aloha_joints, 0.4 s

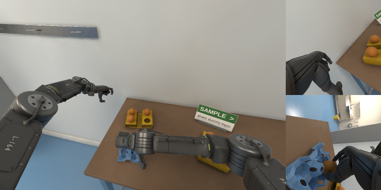R joints 68 16 -92 105 32 -50 0, 467 125 50, 57 2 -82, -4 100 0, 21, tips 12 16 105, 13 62 105, 5 37 53, -8 34 48, -18 34 44. L joints 93 28 -139 31 9 44 114, 727 285 110, 12 -27 -96, -84 48 -24, 38, tips 12 -5 96, 13 -74 97, 5 -37 63, -8 -34 56, -18 -33 50. Torso joints 732. Base. Camera 142 10 569, 81 8 -58, 10 -100 0
[1.626, 0.485, -2.432, 0.537, 0.163, 0.768, 1.986, 0.47, 0.012, -0.005, 0.096, 0.013, -0.074, 0.097, 0.005, -0.037, 0.063, -0.008, -0.034, 0.056, -0.018, -0.033, 0.050, 1.184, 0.279, -1.611, 1.833, 0.565, -0.869, -0.007, 0.26, 0.012, 0.016, 0.105, 0.013, 0.062, 0.105, 0.005, 0.037, 0.053, -0.008, 0.034, 0.048, -0.018, 0.034, 0.044, 0.732, 0.000, 0.000, 0.000]

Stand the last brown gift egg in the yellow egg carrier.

[1.627, 0.485, -2.432, 0.539, 0.163, 0.767, 1.986, 0.47, 0.012, -0.005, 0.096, 0.013, -0.074, 0.097, 0.006, -0.037, 0.063, -0.008, -0.033, 0.055, -0.018, -0.033, 0.051, 1.209, 0.282, -1.599, 1.853, 0.594, -0.889, -0.009, 0.08, 0.013, 0.028, 0.102, 0.014, 0.051, 0.103, 0.005, 0.037, 0.053, -0.009, 0.036, 0.046, -0.018, 0.036, 0.042, 0.732, 0.000, 0.000, 0.000]
